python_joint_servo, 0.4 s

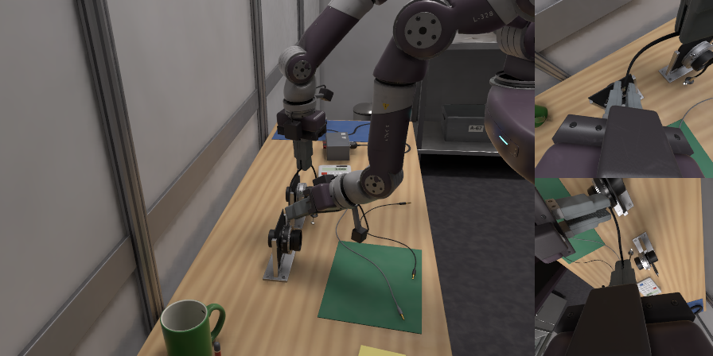R joints -21 59 -3 78 -6 49 -43, 526 -30 205, -3 -10 -99, 93 -38 1, 3. L joints -12 39 59 78 -10 -53 -24, 537 57 128, 78 -31 -55, -54 -77 -34, 12. Torso joints 829. Base. Camera 397 925 632, 20 -88 -43, -98 -20 -5
right.servo_j([-0.363, 1.028, -0.049, 1.369, -0.103, 0.859, -0.751])
right.gripper.move(0.003)
left.servo_j([-0.211, 0.684, 1.025, 1.357, -0.170, -0.919, -0.411])
left.gripper.move(0.012)
torso.move(0.829)
base.move(0.000, 0.000, 0.000)

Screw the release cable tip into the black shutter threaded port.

right.servo_j([-0.363, 1.029, -0.049, 1.368, -0.102, 0.859, -0.751])
right.gripper.move(0.000)
left.servo_j([-0.677, 1.030, 0.922, 1.027, 1.074, -1.237, -0.575])
